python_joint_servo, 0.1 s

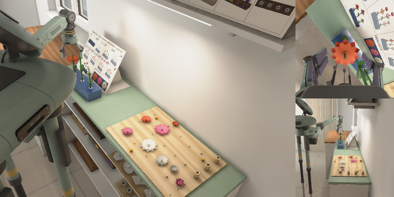R joints -54 106 79 61 81 107 148, 800 229 189, 0 0 -100, 37 -93 0, 93. Torso joints 613. Base. Camera -362 -563 878, 78 19 -59, 29 -95 7
arm.servo_j([-0.938, 1.858, 1.372, 1.065, 1.408, 1.875, 2.585])
arm.gripper.move(0.093)
torso.move(0.613)
base.move(0.000, 0.000, 0.000)

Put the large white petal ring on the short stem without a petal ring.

arm.servo_j([-0.938, 1.889, 1.348, 1.095, 1.379, 1.904, 2.542])
